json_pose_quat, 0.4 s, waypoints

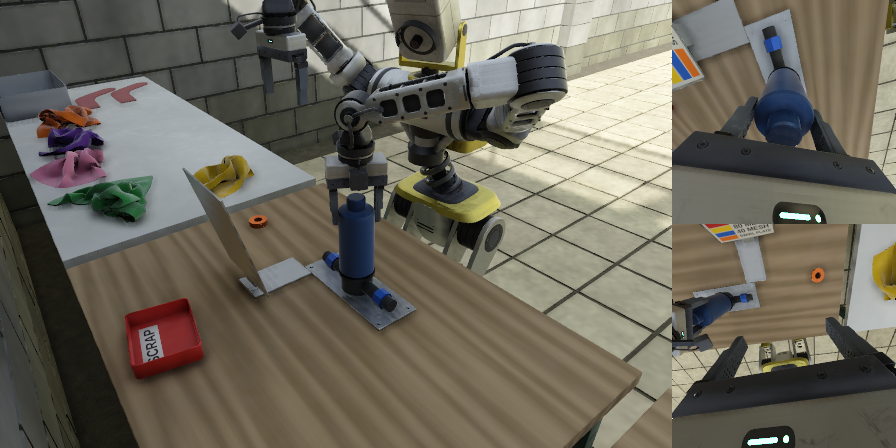R 392 -97 368, 0 0 -100, 0 -100 0, 110. L 412 143 177, 0 0 -100, -83 56 0, 71. Base. Camera 965 749 644, -55 -66 -51, -76 65 -3
{"right": {"position": [0.392, -0.097, 0.368], "rotation": [0.000, -1.000, 0.000, 0.001], "gripper": 0.110}, "left": {"position": [0.412, 0.143, 0.177], "rotation": [0.001, -0.467, 0.884, -0.001], "gripper": 0.071}, "base": [0.000, 0.000, 0.000]}

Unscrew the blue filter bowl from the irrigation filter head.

{"right": {"position": [0.392, -0.096, 0.368]}, "left": {"rotation": [0.001, -0.752, 0.660, 0.000], "gripper": 0.061}}
